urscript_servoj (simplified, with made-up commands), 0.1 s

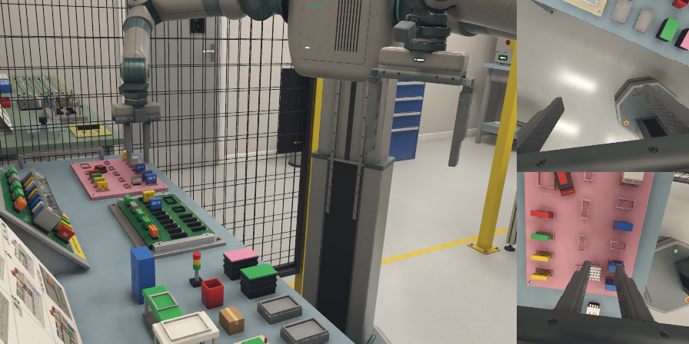R joints -17 87 -20 125 64 -63 162, 330 -498 80, -1 0 -100, -86 51 0, 39. L joints 77 58 -71 114 -93 100 -125, 541 333 299, 0 0 -100, 0 -100 0, 128. Torso joints 884. Base. Camera 1381 531 514, -82 -48 -30, -52 86 4
right: servoj([-0.2943, 1.5130, -0.3442, 2.1774, 1.1214, -1.1020, 2.8231])
right: rq_move(178)
left: servoj([1.3377, 1.0092, -1.2337, 1.9859, -1.6282, 1.7452, -2.1899])
left: rq_move(0)
set_torso([0.884])
set_base([0.000, 0.000, 0.0000])

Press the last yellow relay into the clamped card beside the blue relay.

right: servoj([-0.3151, 1.7693, -0.5966, 2.1407, 1.1575, -0.7168, 2.8342])
